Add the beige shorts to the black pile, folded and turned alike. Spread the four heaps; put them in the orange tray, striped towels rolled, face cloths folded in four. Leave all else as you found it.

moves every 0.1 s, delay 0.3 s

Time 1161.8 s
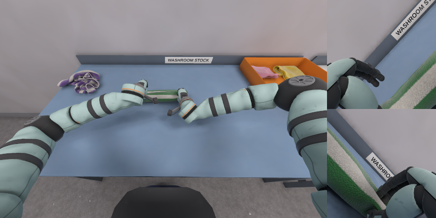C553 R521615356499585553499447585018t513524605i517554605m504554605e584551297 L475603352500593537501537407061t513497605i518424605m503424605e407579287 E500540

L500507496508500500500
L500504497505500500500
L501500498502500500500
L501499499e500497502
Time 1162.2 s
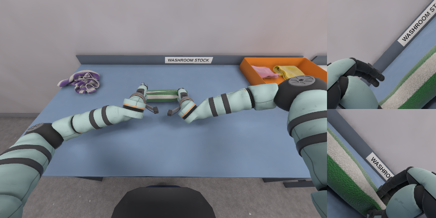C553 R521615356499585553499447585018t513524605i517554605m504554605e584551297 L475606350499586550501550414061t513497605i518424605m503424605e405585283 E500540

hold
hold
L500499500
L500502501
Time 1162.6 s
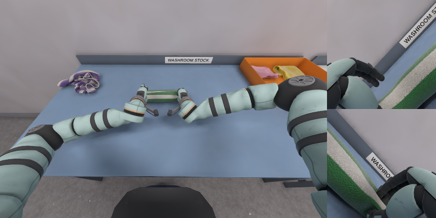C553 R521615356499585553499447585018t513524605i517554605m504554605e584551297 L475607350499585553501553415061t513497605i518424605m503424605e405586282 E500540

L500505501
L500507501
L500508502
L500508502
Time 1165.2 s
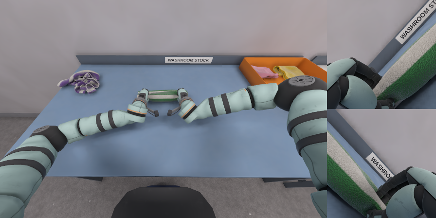C553 R521615356499585553499447585018t513524605i517554605m504554605e584551298 L475615355499585553501553415013t513471602i518446604m504445604e407588282 E500540

L500500501t500495499i499506499m500504500
Lt500497500i499505499m500503500
Lt500498500i499504499
Lt500498500i500503499
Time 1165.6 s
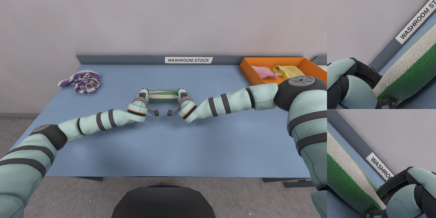C553 R521615356499585553499447585018t513524605i517554605m504554605e584551298 L475615356499585553501553415015t514472603i518445605m504444605e407587283 E500540

Lt500498500
Lt500498500i500502500m500502500
Lt499498500
Lt499498500m500501500
L500499500499500500500
R500497502495501500500 L499496502495500500500
R500493503490501500500 L499492503490500500500
R500491504488500500500e497479501 L500490504488500500500
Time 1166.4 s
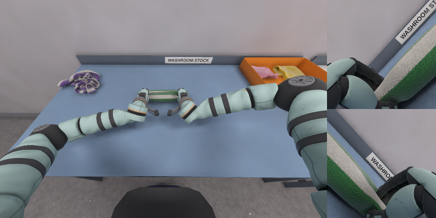C553 R521615356499585553499447585018t513524605i517554605m504554605e584551298 L475615356499585553501553415020t513478605i518445606m503445606e407587283 E500540

R500490504488500500500 L500489504488500500500m500502499
R500489504488500499500 L500489503488500500500
R500488503487500500500 L500488502488500500500
R500487504488500500500 L501487503488500500500e506483510
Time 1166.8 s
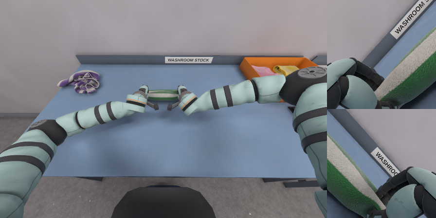C553 R521612357500592540500460592018t512523605i517553605m504553605e584545297 L475613357499592540501540408021t513478605i518445606m503444606e407583285 E500540

R500486505488500500500 L500486505488500500500
R500485505488500500500 L500485506488500500500
R500485506488500500500 L500485506488500500500
R500485506488500500500 L500485506488500499500m500501500
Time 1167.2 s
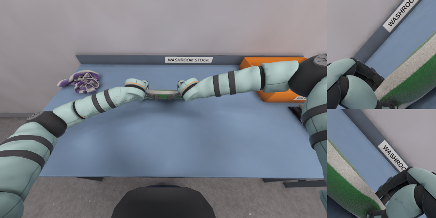C553 R521608358500597522499478597018t512523605i517553605m504554605e583537297 L475608358499598522501522402020t513478605i518445606m503445605e409577289 E500540

R500485505489500500500 L500485505489500500500
R500484503492500500500e492490500 L500484502493500500500
R500484500496500500500e495493500 L500484500496500500500
R500484498498500500500e497495500 L500484499498500500500
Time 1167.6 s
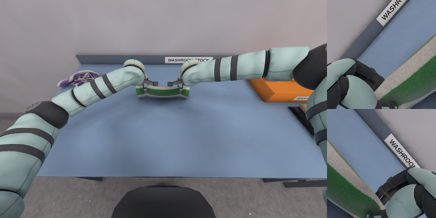C553 R521602361500600504499496600018t513523605i517553605m504554605e580532297 L475603361500600504501504400020t513478605i518445606m503445605e413570293 E500540

R500484499498500500500 L501484499498500500500
R500485499498500500500 L500484499498500500500
R500485499498500500500 L500485499498500500500
R501485499497500499500 L500485499498500500500
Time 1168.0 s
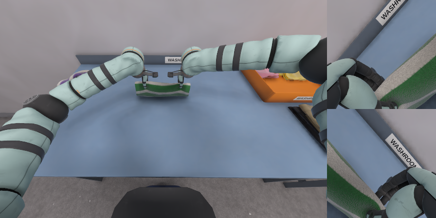C553 R521596361500600497499503600018t513523605i517553605m504554605e579527296 L475596361500600497501497400020t513478605i518445606m503445605e415565295 E500540

R500486499 L500485499498500500500
R500490499499500500500 L500490499
hold
hold
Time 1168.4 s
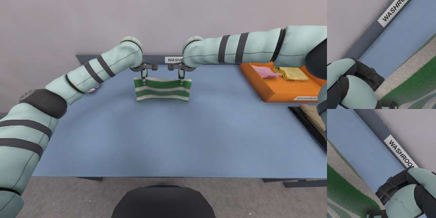C553 R521590361500600493499507600018t513523605i517553605m504554605e578524295 L475590361500600494501494400020t513478605i518445606m503445605e416561296 E500540

hold
hold
hold
hold
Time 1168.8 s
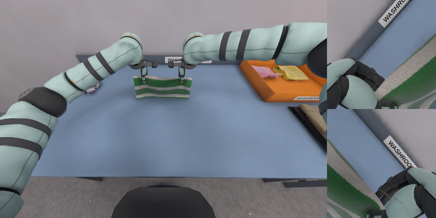C553 R521588361500600493499507600018t513523605i517553605m504554605e578523295 L475589361500600493501493400020t513478605i518445606m503445605e417560297 E500540

hold
hold
hold
hold
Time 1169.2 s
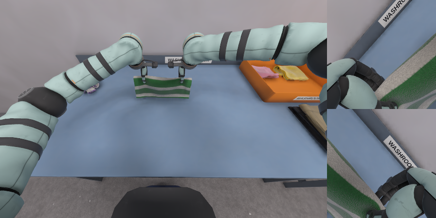C553 R521588361500600493499507600018t513523605i517553605m504554605e578523295 L475589361500600493501493400020t513478605i518445606m503445605e417560297 E500540

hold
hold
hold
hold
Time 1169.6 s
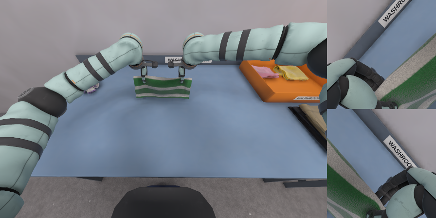C553 R521589361500600493499507600018t513523605i517553605m504554605e578523295 L475589361500600493501493400020t513478605i518445606m503445605e417560297 E500540

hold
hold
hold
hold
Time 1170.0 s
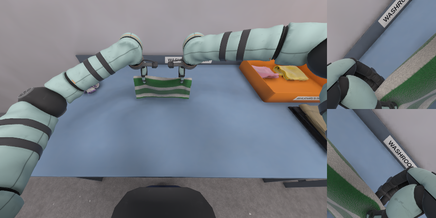C553 R521589361500600493499507600018t513523605i517553605m504554605e578523295 L475589361500600493501493400020t513478605i518445606m503445605e417560297 E500540

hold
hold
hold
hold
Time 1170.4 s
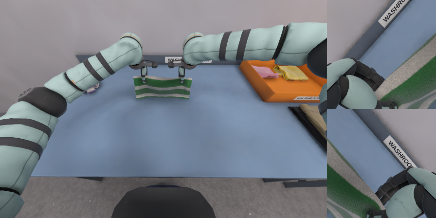C553 R521589361500600493499507600018t513523605i517553605m504554605e578523295 L475589361500600493501493400020t513478605i518445606m503445605e417560297 E500540

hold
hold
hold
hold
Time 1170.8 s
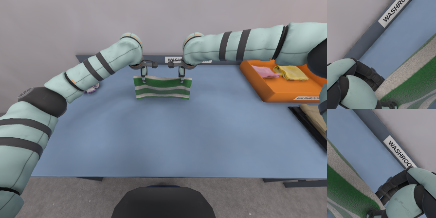C553 R521589361500600493499507600018t513523605i517553605m504554605e578523295 L475589361500600493501493400020t513478605i518445606m503445605e417560297 E500540

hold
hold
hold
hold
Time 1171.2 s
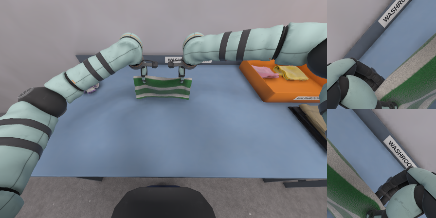C553 R521589361500600493499507600018t513523605i517553605m504554605e578524295 L475589361500600493501493400020t513478605i518445606m503445605e417560297 E500540

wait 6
R500489499 L500489499
R500480499 L500480500
R501477499 L501477499
R501477500 L501477499
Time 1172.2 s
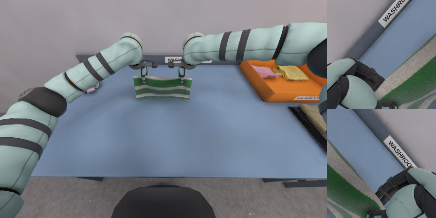C553 R521589361500600493499507600018t513523605i517553605m504554605e578524295 L475589361500600493501493400020t513478605i518445606m503445605e417560297 E500540

R501477500 L500477500
R501478500 L500477501
R501478500 L501477500
R501479500 L501479499
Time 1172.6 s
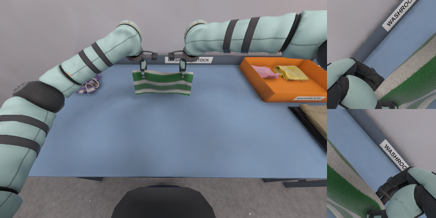C553 R521580362500600493499507600018t513523605i517553605m504554605e578520294 L476580362500600493501493400020t513478605i518445606m503445605e418555298 E500540

R500486499 L500486499
hold
L500498499
hold
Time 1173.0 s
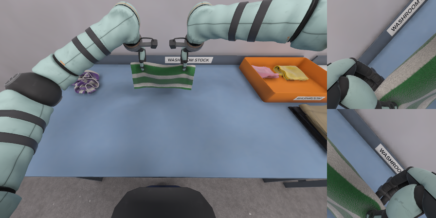C553 R522571362500600493499507600018t513523605i517553605m504554605e578517292 L476571362500600493501493400020t513478605i518445606m503445605e420549298 E500540

hold
B500497500
B500493500
B500487500
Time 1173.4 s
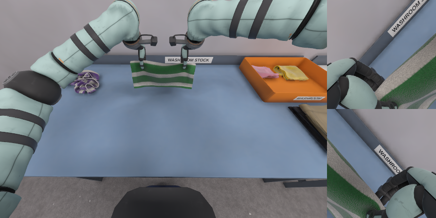C553 R522570362500600493499507600018t513523605i517553605m504554605e578516292 L476570362500600493501493400020t513478605i518445606m503445605e420548298 E500540

B500481500
B500475501
B500470501
B500465500
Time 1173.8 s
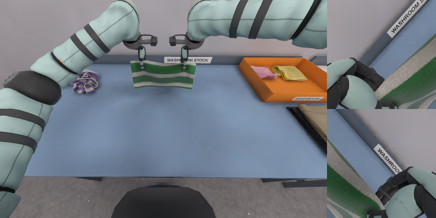C553 R522570362501600493499507600018t513523605i517553605m504554605e579516292 L476570362500600493501493400020t513478605i518445606m503445605e421548298 E500540

B500460500
B499455501
B499451501
B500447500
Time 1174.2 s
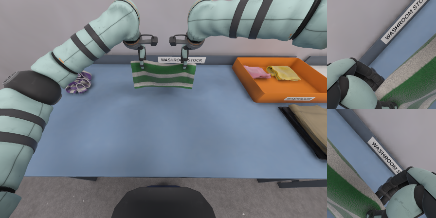C553 R522570362500600493499507600018t513523605i517553605m504554605e579516292 L476570362500600493501493400020t513478605i518445606m503445605e420548298 E500540

B500443500
B499440501
B499437501
B500434501
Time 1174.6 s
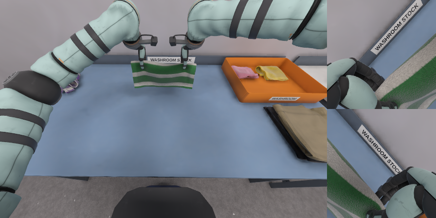C553 R522570362500600493499507600018t513523605i517553605m504554605e579516292 L476570362500600493501493400020t513478605i518445606m503445605e420549299 E500540

B500432501
B499430501
B499429501
R501498498 B500428501
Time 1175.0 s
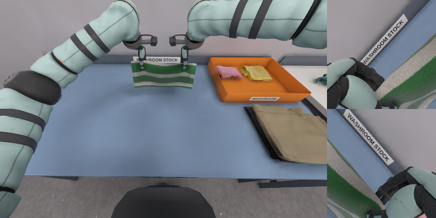C553 R522570362500600493499507600018t513523605i517553605m504554605e579516292 L476570362500600493501493400020t513478605i518445606m503445605e420549299 E500540

B500428501
B500428501
B500429501
B499430501
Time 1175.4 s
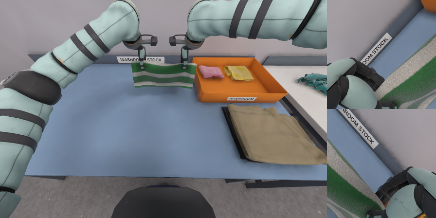C553 R522570362500600493499507600018t513523605i517553605m504554605e578516292 L476570362500600493501493400020t513478605i518445606m503445605e420549299 E500540

B499431501
B500433501
B500436501
B499438501
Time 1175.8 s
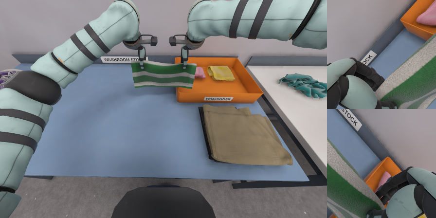C553 R522570362500600493499507600018t513523605i517553605m504554605e578516292 L476570362500600493501493400020t513478605i518445606m503445605e420548298 E500540

B499441501
B500445500
B500449500
B499454501
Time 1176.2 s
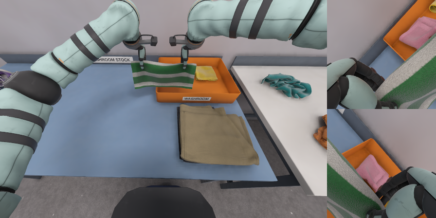C553 R522570362500600493499507600018t513523605i517553605m504554605e578516292 L476570362500600493501493400020t513478605i518445606m503445605e419548298 E500540

B499458501
B500463500
B500468500
B500473501
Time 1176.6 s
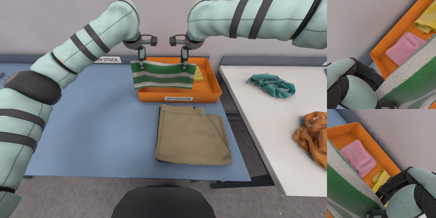C553 R522570362500600493499507600018t513523605i517553605m504554605e577516292 L476570362500600493501493400020t513478605i518445606m503445605e419548298 E500540

B500478501
B500484500
B500490500
hold
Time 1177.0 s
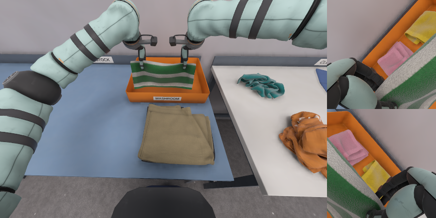C553 R522570362500600493499507600018t513523605i517553605m504554605e579516292 L476570362500600493501493400020t513478605i518445606m503445605e420549298 E500540

hold
hold
hold
hold
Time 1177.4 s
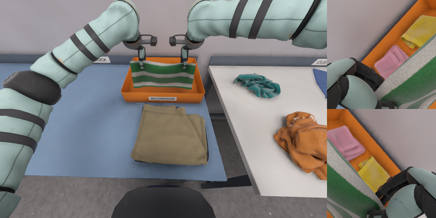C553 R521570362500600493499507600018t513523605i517553605m504554605e577516292 L476570362500600493501493400020t513478605i518445606m503445605e419549298 E500540

hold
hold
hold
hold
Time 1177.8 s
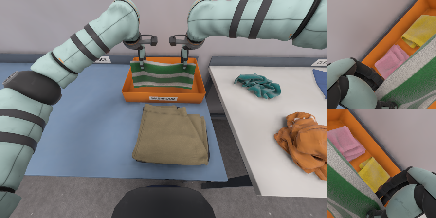C553 R522570362500600493499507600018t513523605i517553605m504554605e578516292 L476570362500600493501493400020t513478605i518445606m503445605e420549298 E500540

hold
hold
hold
hold
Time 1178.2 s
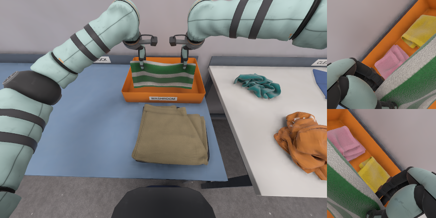C553 R522570362500600493499507600018t513523605i517553605m504554605e578516292 L476570362500600493501493400020t513478605i518445606m503445605e420548298 E500540

hold
hold
hold
R501507506 L500507506
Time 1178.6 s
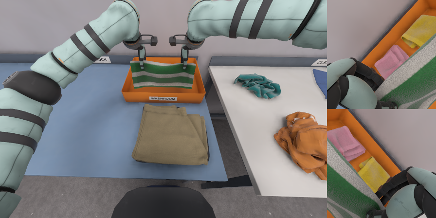C553 R522570362500600493499507600018t513523605i517553605m504554605e578516292 L476570362500600493501493400020t513478605i518445606m503445605e420549298 E500540

R501515513499501500500 L501515514499501500500
R501519516 L501519517
R501519516499501500500 L501519516499501500500
R501518515 L501518515
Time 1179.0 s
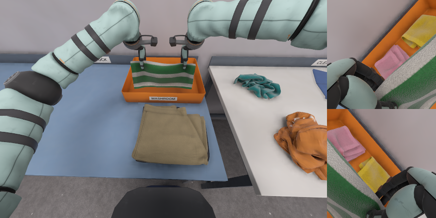C553 R522571364500600493499507600018t513523605i517553605m504554605e578517293 L476571364500600493501493400020t513478605i518445606m503445605e420549299 E500540

R501516514500501500500 L501516515499500500500
R501516514 L500517515
R502518514499500500500 L500517515500501500500
R501517509 L501516509
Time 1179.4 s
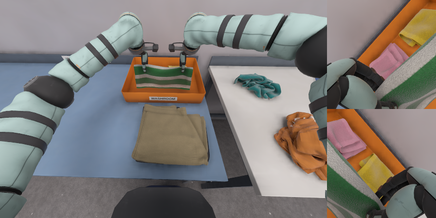C553 R522580371500600490501510600018t513523605i517553605m504553605e573525296 L476580371500600491499491400020t513478605i518445606m503445605e426553299 E500540

R500515503 L501515503
R500515499 L500515500
R500514497 L499515497500500500500
R500513494498500500500 L500513493498500500500
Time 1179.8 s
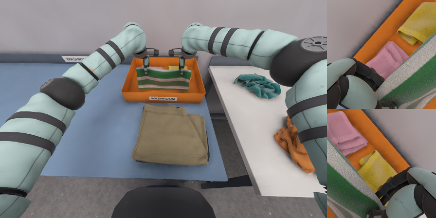C553 R523589377500599489501511599018t513523605i517553605m504553605e568532299 L477589378500599489498489401020t513478605i518445606m503445605e432556300 E500540

R500512490496500500500 L500511489496500500500
R500511487495500500500 L500511487495500500500
R500510487495501500500 L500510488495500500500
R500505491 L499505492496500500500
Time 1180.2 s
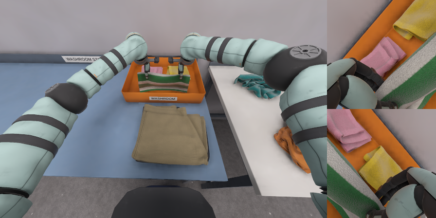C553 R523596377500599488501512599018t513523605i517553605m504553605e568536300 L477596377500599488498488401020t513478605i518445606m503445605e432559300 E500540

R500500496499500500500
L500498498
hold
hold
